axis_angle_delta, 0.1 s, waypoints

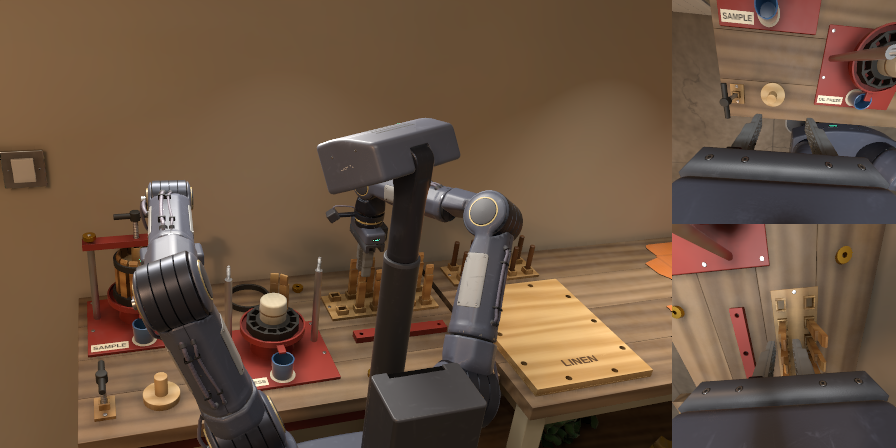R 522 -175 129, 0 0 -100, 100 0 0, 24. L 331 284 212, 0 0 -100, -1 -100 0, 62. Base. Camera -809 387 988, 83 -30 -46, -31 -95 7

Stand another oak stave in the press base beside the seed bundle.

right position: 0.0 0.0 -2.0; rotation: 0.07 0.03 -1.00 0.7
left position: 0.0 0.1 0.0; rotation: 0.90 -0.43 0.06 0.1
base: 0.0 0.0 0.0
